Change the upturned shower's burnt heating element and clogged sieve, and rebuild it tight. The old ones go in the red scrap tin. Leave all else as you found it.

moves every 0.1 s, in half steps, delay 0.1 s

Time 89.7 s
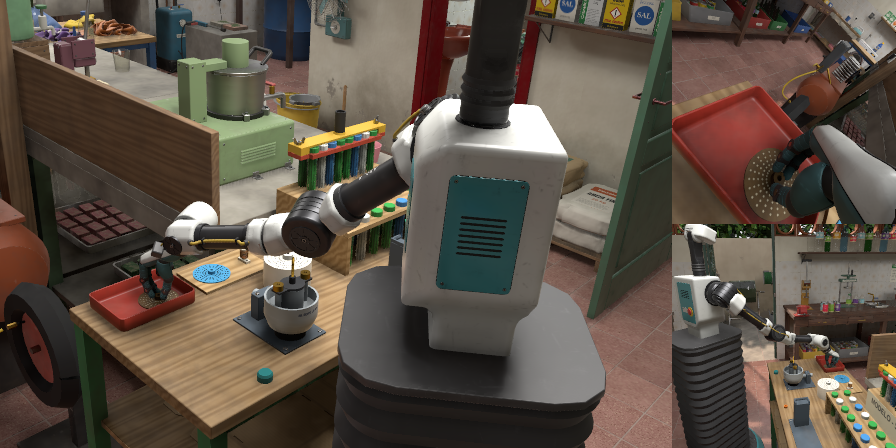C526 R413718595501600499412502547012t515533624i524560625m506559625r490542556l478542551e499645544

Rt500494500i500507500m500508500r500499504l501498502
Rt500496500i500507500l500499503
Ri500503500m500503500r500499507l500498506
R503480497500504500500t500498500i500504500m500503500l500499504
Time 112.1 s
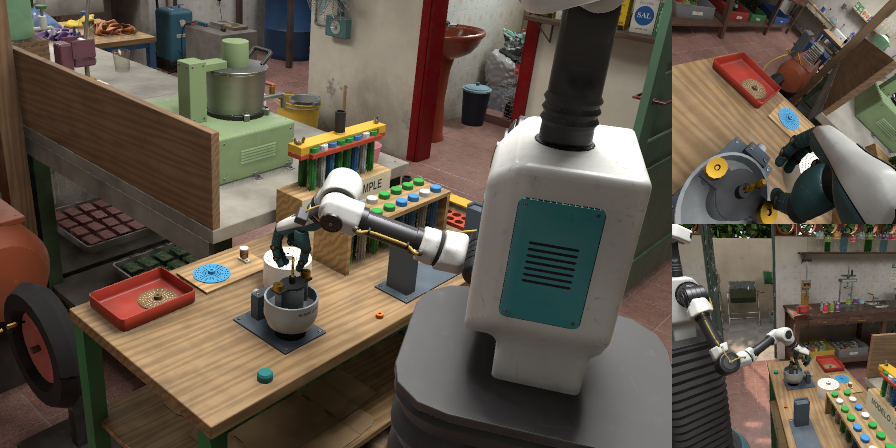C526 R487688581499600501418499557024t513529624i523569625m506568625r490540566l479539560e582658541

R526500470t503494501
R537500489
R536498506t499495500
R527496524t497497500
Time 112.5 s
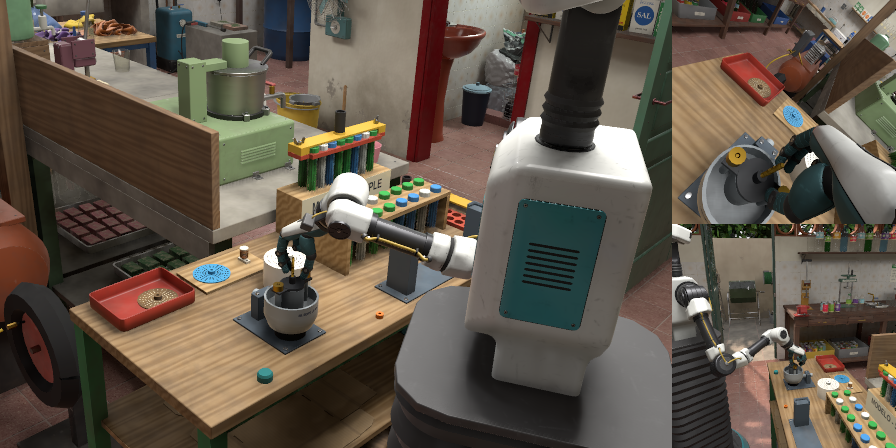C526 R492688577499600501418499558031t519523625i523569625m506568625r490540566l479539560e588658541

R511498535t496500500
R491498533t497502500
R474498522t498503500
R464496503t500503500
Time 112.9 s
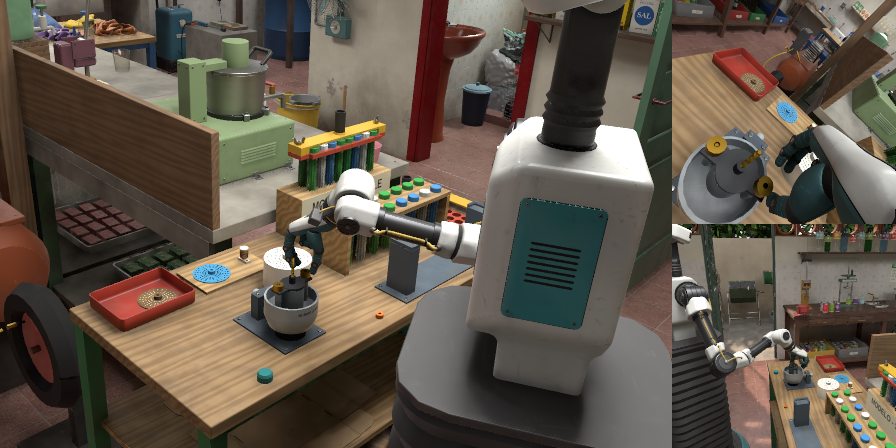C526 R492688583499600500418499558031t514523625i523569625m506568625r490540566l479539560e588655545

R464496487
R475496472t503502500
R490498461
R511498457t504497500
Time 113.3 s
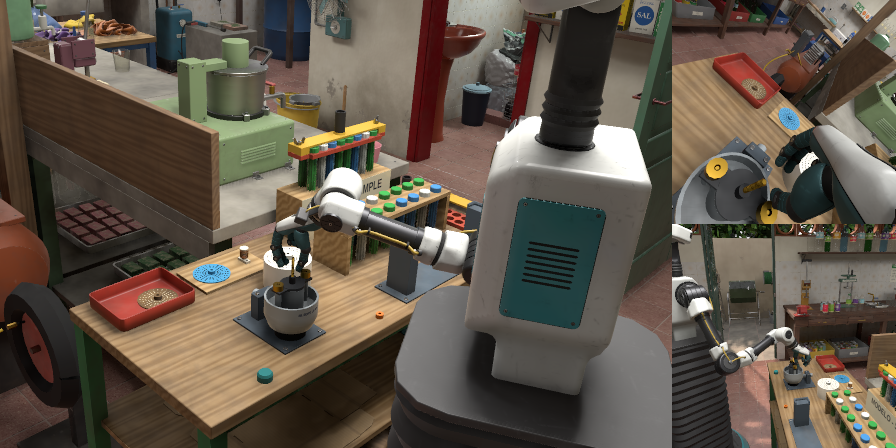C526 R487688580499600501418499557024t514530624i523569625m506568625r490540566l479539560e581659540

R529500462t502495500
R544500483t500494500
R545498501t499502500i500496500m500495500
R532496507500498500500t498503500
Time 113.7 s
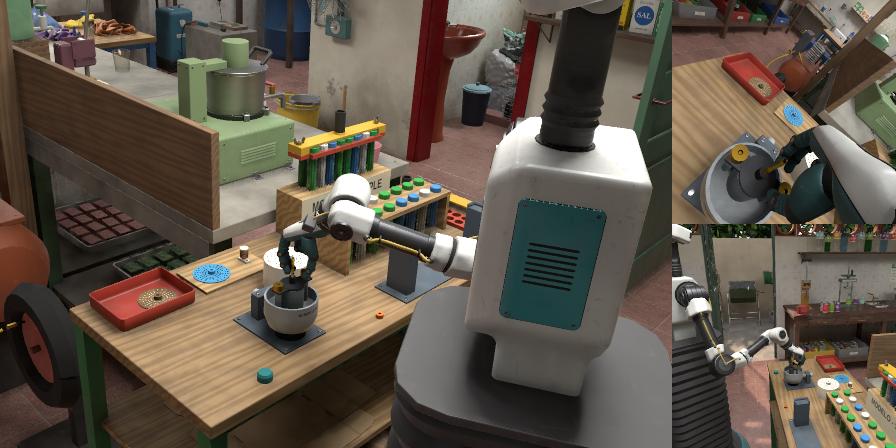C526 R492688576499600501418499558029t517525624i523568625m506568625r490540566l479539560e587659539

R515498500500496500500i500495500m500494499
R502498496500492500500t499503500i500495500m500494500
R498496495502490501500t500503500i500498500m500495500
R499496497500486500500t500503500i500501500m500495500
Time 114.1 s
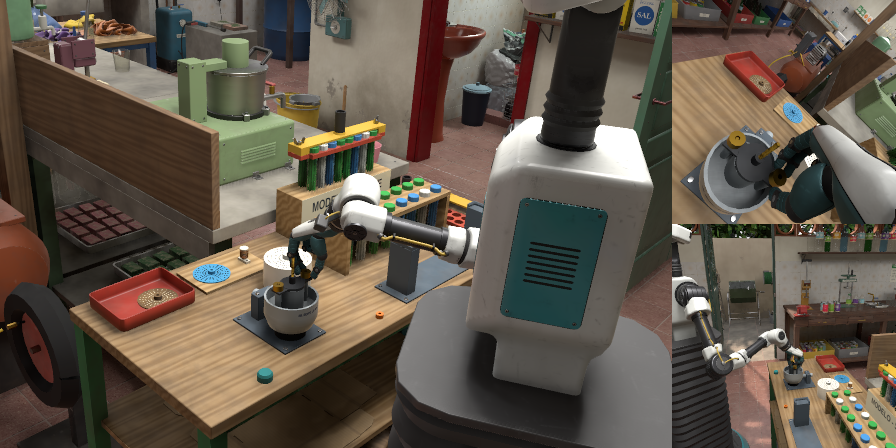C526 R495688577499600501416498554017t515530624i524563626m506560626r490540566l479539560e594654544

R501498498500482500500t500503501m500500499
R501498498500478500500t500504500m500500499
R501498498500476500500t500501500i500499500m500498499
R499494497499478502500t500505498i500495499m500494499r500500499l500501499
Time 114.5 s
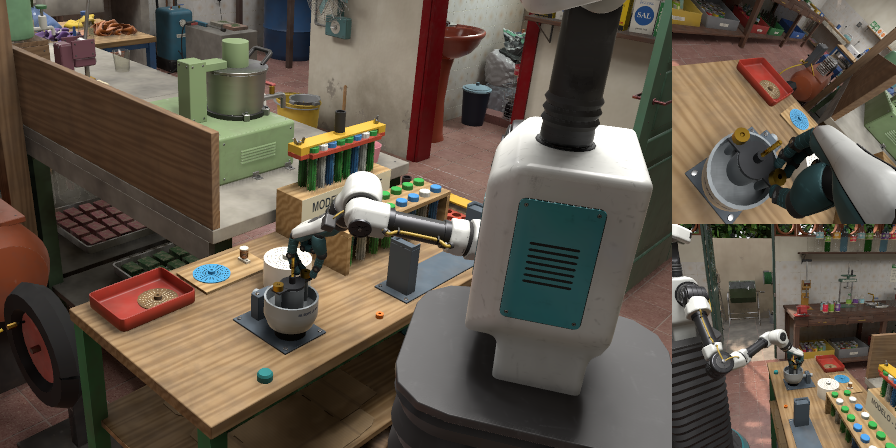C526 R496688577499600501410498544016t515532625i524565626m506561625r490540566l479539560e596651547

R499492497500482500500t501507498i499494499m500493498r500500497l500500497
R499492497500484500500t501508497l501500497
R499492497500486500500t501510497i499494498m499493497r500500497l501500497
R501494498500490500500t501512496i499494498m499492497r500500497l501501497
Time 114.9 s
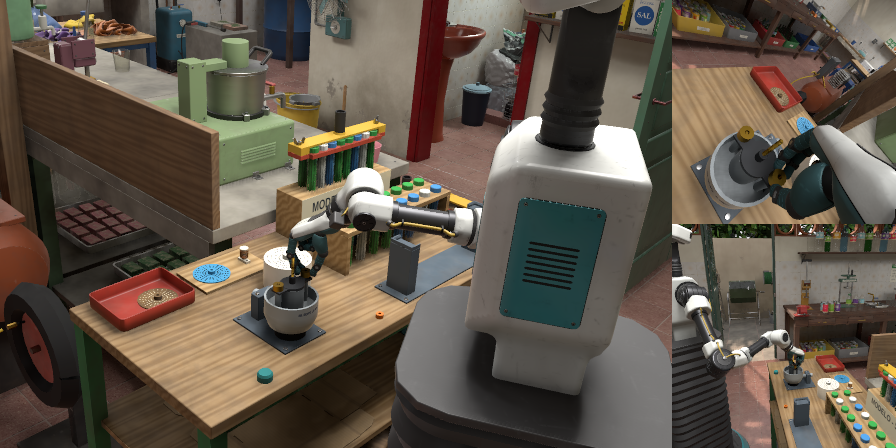C526 R496687577499600501405498531014t515532624i523563626m506559625r490540563l479539557e598646552

hold
Ri499494498m500493497r500500497l500500498
Rl500500498
Rr500501497l500500498
R502486496t500511497m500494497l500501498
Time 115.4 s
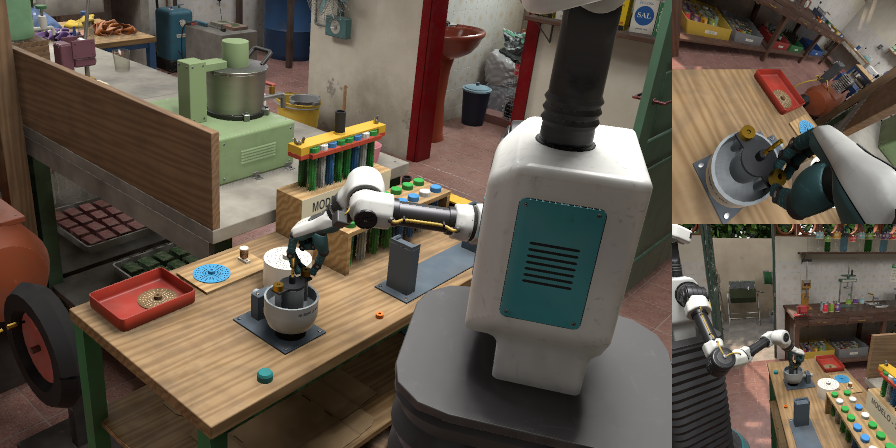C526 R496687577498600501404498529013t516533624i523563625m506558625r490540559l479540554e598645553

R502470496500502500500t500510497
R518468499500506500500t500511497r499501499
R543486505500516500500t500510497i499495499r499501499l500501499
R570518508500528500500
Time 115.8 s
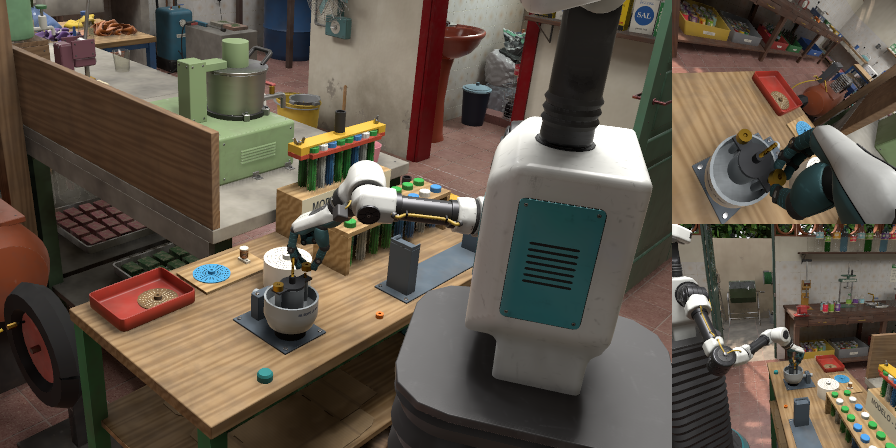C526 R498683577498600501405498532013t515532624i523563625m506558625r490541557l479541552e603636559

R590550507500542500500
R597574506500554500500m500495498r500501499
R593588506500562500500
R581600508500564500500
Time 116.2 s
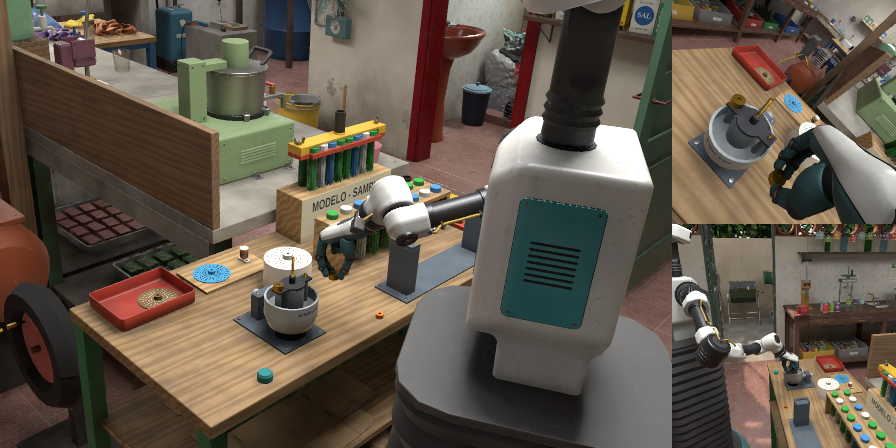C526 R515693579499600501419498558013t515532624i523563625m506558625r490542556l478542551e616629557

R565610505500560500500t500512496i500494498m500494497
R545606501500546500500t501514496i499493498m499493497r500501500
R522588498501528498500t501515495m499492497
R504558500501512498500t500508498i499496499m500496499
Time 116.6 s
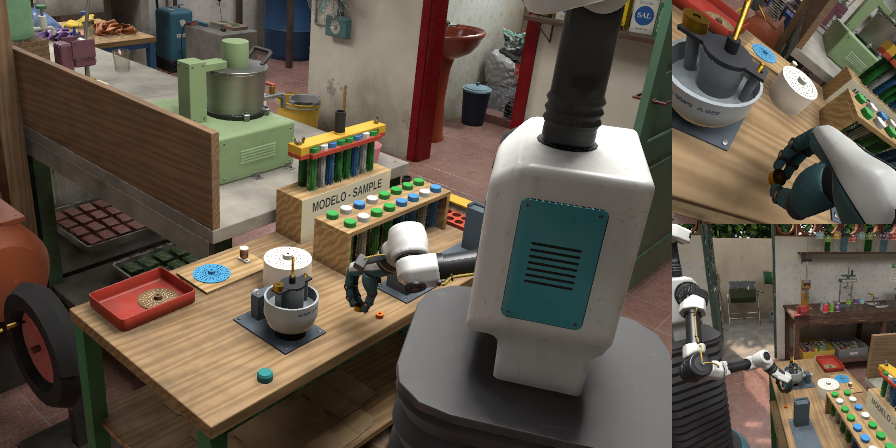C526 R527714580499600501445498583013t515533624i524563625m506558625r490543556l478542551e617651535

R498530499t500499500i501500500m501500500r500499500
Rt500497500i500502500m501502500
R498498499t500496500i500505500m500504500
Rt500495500i499506500m500509500r500499502l500499501
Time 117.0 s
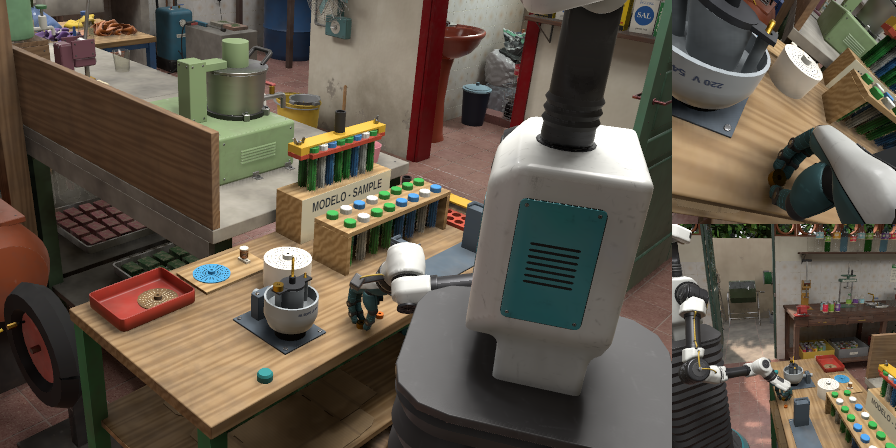C526 R527720580499600501447498585017t515530624i524564625m507560626r490542556l478542551e615654532

R498498499i500503500r500499504l501497503
Rt500498500l500498505
Rr500499506
Rr500499505l500500502
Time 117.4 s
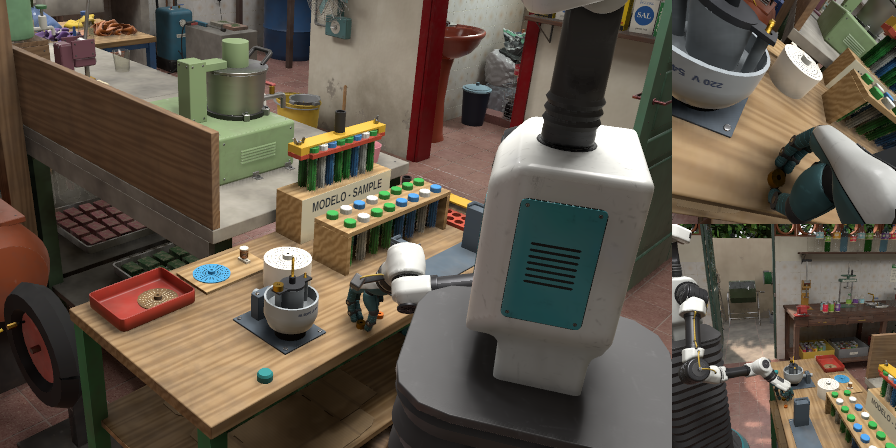C526 R527720580499600501447498585027t515526624i524568625m507568626r490541560l479539554e615654532

Rr500499504l501500502
R496498498m500499500
Rt500500501r500500502l500500502
Rl500500502
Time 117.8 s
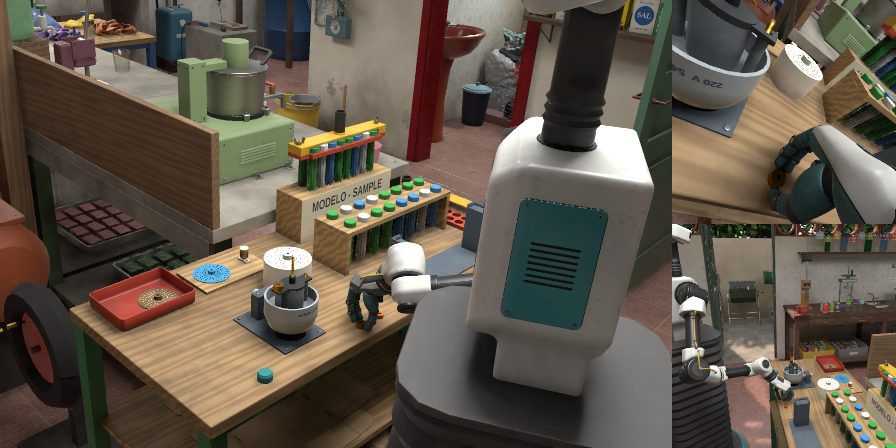C526 R527720580499600501447498585027t515526624i524568625m507568626r490540565l479539557e615654532

hold
R498498499l500500501
R498494499t501499500
R497468497
R496436490
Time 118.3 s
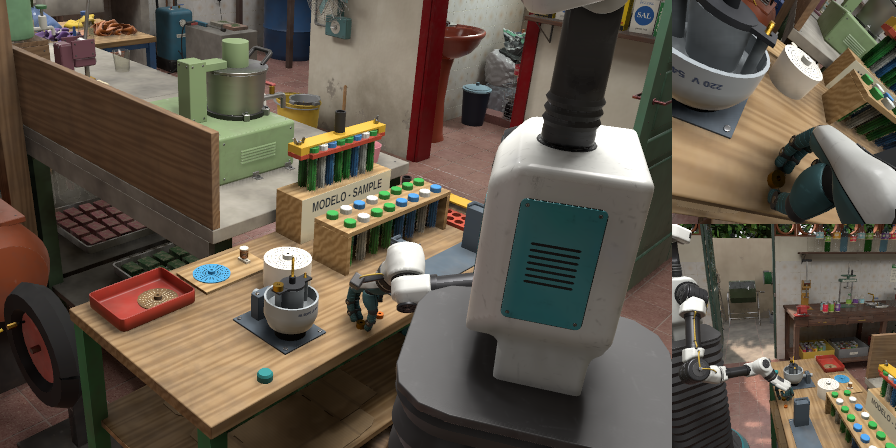C526 R527718580499600501447499585027t515526625i524568625m507567626r490540566l478539559e616653533

R488406467503498497500
R480394444504498495500
R469392422505496493500
R458398413504496491500t500501500
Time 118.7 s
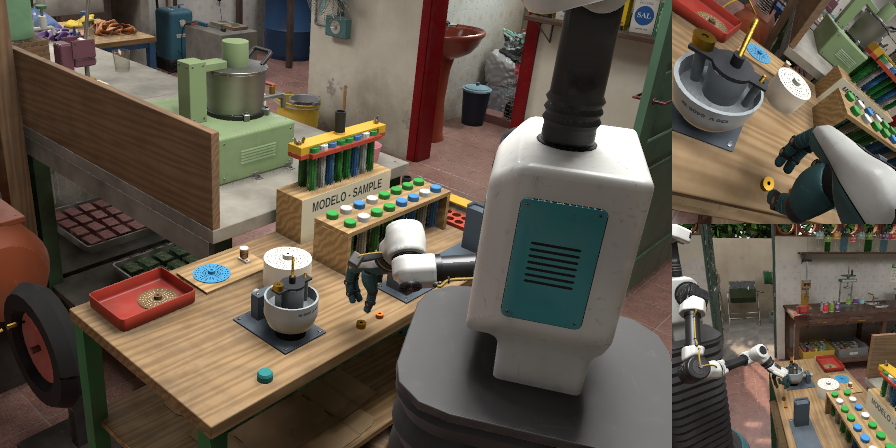C526 R525702573501600504446497584028t515525625i524568625m507567626r490540566l478539559e618649537

R442406411505496489500
R427414420505496489500
R407422438506494490500
R391432461506494490500
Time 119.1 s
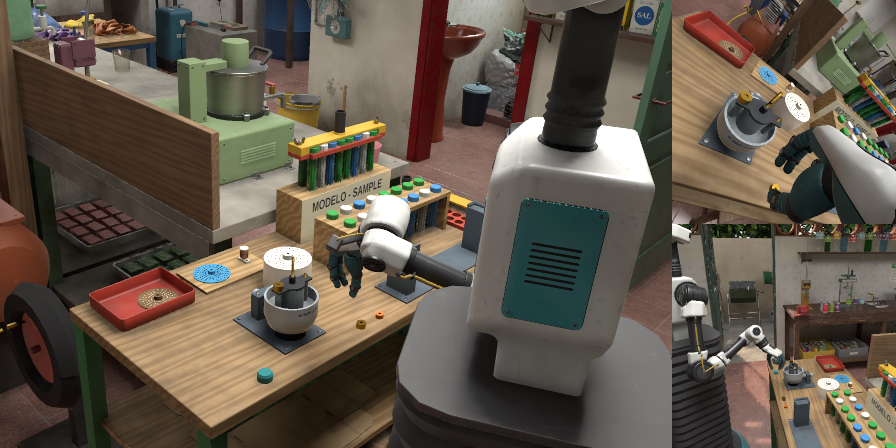C526 R512682556507599508443498582027t515526625i524568625m507567626r490540566l478539559e590670509

R378450492506494492500
R374472521504496491500
R389506538505496493500
R411536541504496495500
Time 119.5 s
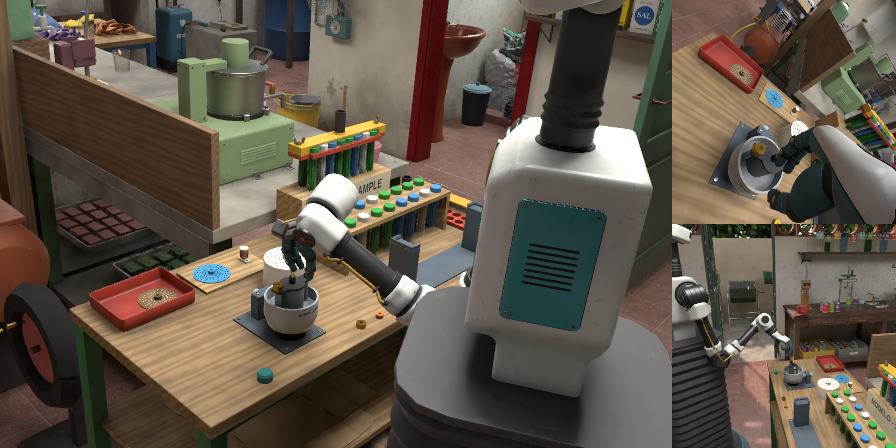C526 R491676558513599511441499581027t515526625i524568625m507567626r490540566l478539559e564670503

R450558527
R480560511t500506500i500495500m500494500
R498546499502500501500
R502522496t500506500i500495500m500494500
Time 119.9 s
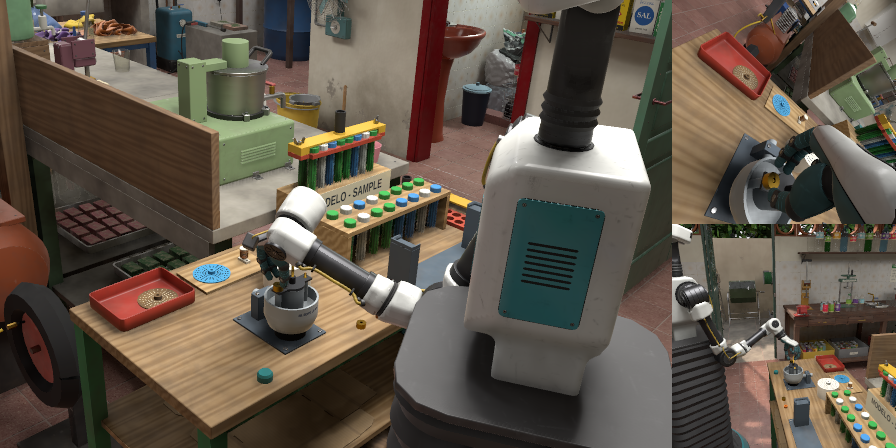C526 R482687563515598512440499580021t515529625i524566626m507564626r490540566l478539559e557668506

R501504498502496501500t500501500i500494500m500494500
R501502498500492500500m500499499
R501500498500492500500i500494500
R502500496500492500500t500512497i499497499m499494498r500500499
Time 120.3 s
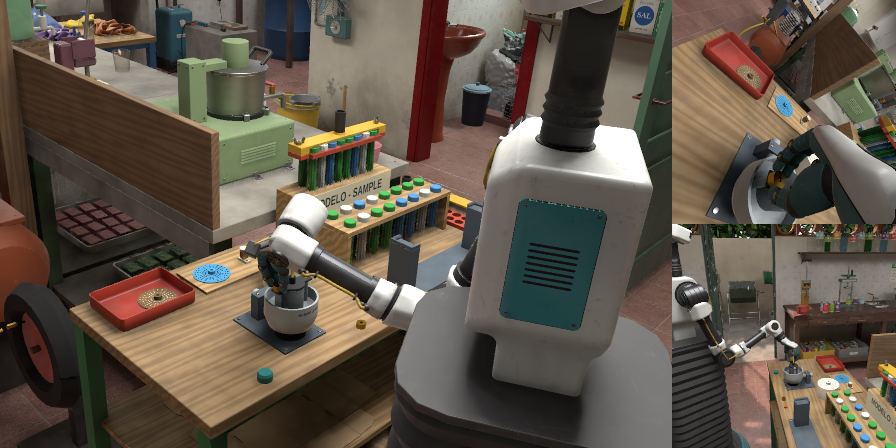C526 R482688563514598513437498578016t515530625i524560626m507561626r490540566l478539559e558668506

R503498497499478502500t501522493i498493497m499489496r500500497l501501498
R505498498499462502500t502523492i498492496m499489496
R506498500500452500500t501520493r500500497l501501497
R504498502500448500500t499521492i498489496m500489495r500500497
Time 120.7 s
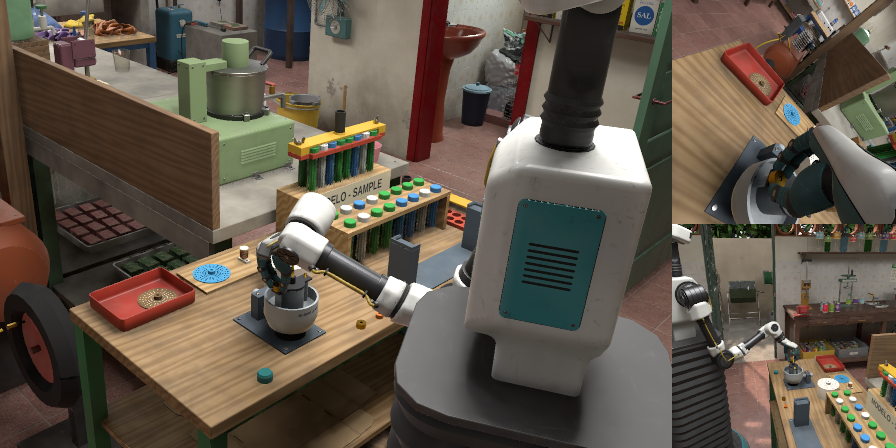C526 R482688562511598515425498566013t518533625i524561626m506560626r490540564l479540557e562669508

R504498502500448500500t498523491i498487495m500488494r500500497l500500498
R502498501500448500500t497526490i498485495r500500497l500500498
R502498501500448500500m499489495r500500497l500500498
R501496498500448500500i498484494m499491496l500501498
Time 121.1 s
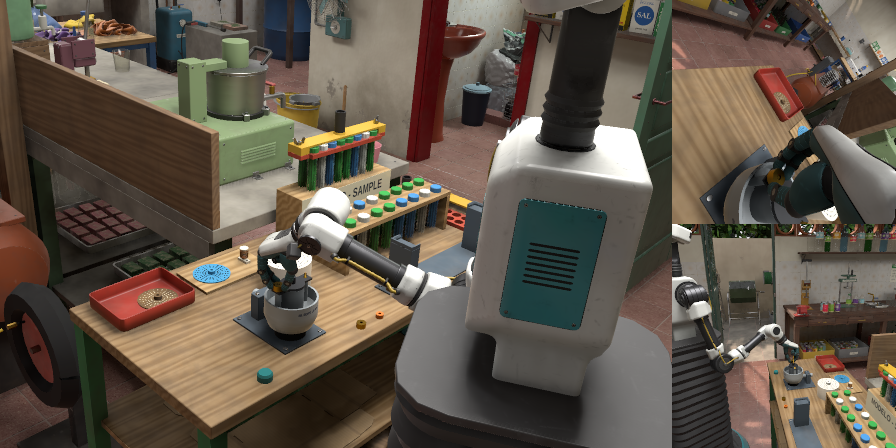C526 R482689563506598518407498537012t518533624i524562626m506557624r490540560l479540554e570669517

R501496498500448500500t497525490r500501498l500501498
R500496500500446500500
R500496500499446502500t495524490i496484494r499501498l500501498
R498496499499448502500
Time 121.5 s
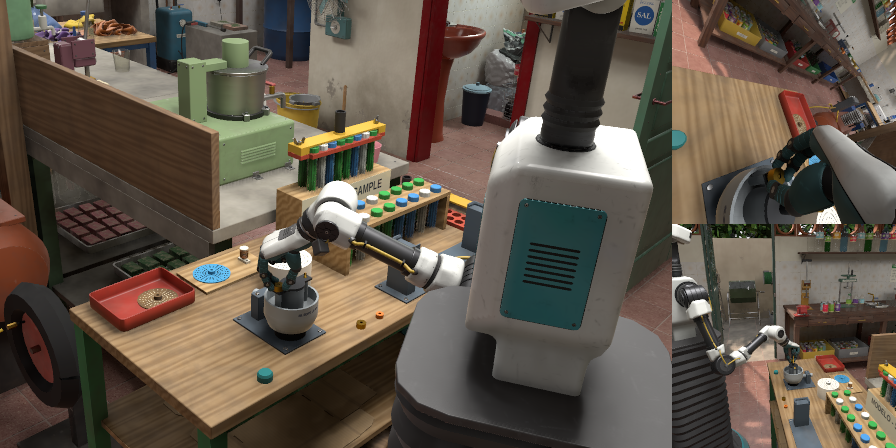C526 R482689563499598519400499502009t521535624i525562626m505556624r491541558l479541552e578665528

R499496497500448500500t491523490m501494497r499501499
R499496497500450500500t489523490i497482493r500502499
R499496497500466500500
R500496496499484502500t487523490m500495497
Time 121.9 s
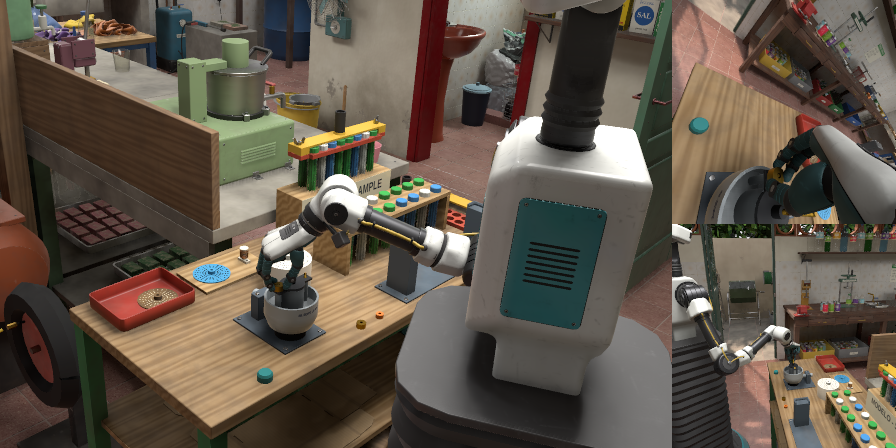C526 R482688564492598518405499468010t522535624i525563626m506556625r490542556l478542551e582658541

hold
Rt492523491i496485495m500491496
R497496501500500500500t499523491m500488495
hold
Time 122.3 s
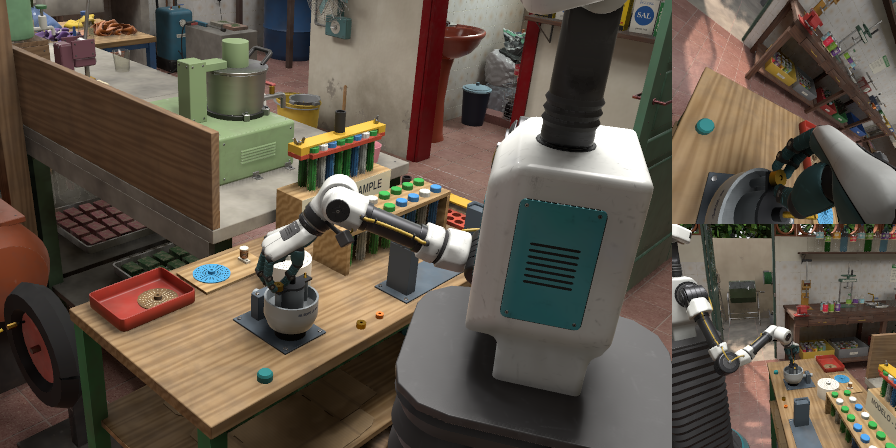C526 R482688563491598517406498465011t510534624i525559625m506560626r490543556l478542551e582658541

Rt503523491
Rt502513496i498493498m499493498
R500496500501504498500t500501500i500499500m500499500
R498496499497524497500t499498500i500502500m500502500
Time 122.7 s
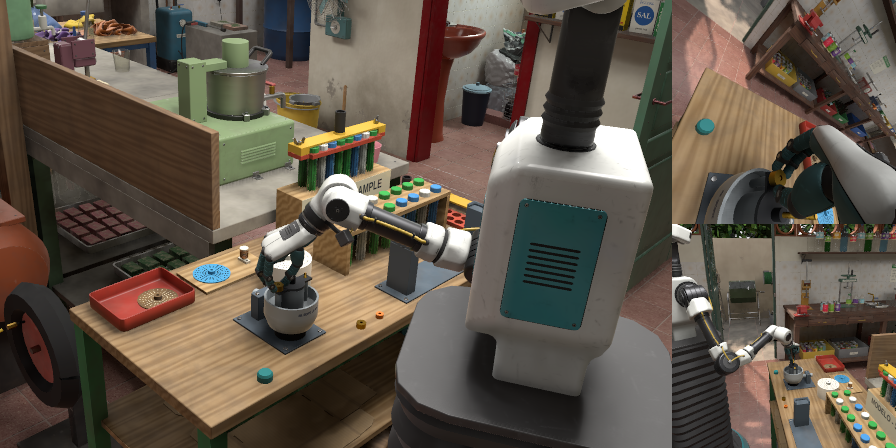C526 R482688563491598517406498465012t511533624i525560626m506560626r490543556l478542551e582657542

R494498500489564495500t499496500i500503500m501504500
R486498507480584496500t500492499i500508499m500508499r500499502l500499501
R478496521473570497500t503493500i499508499r500499504l500498504
R472496532476540501500i498505500l501497504
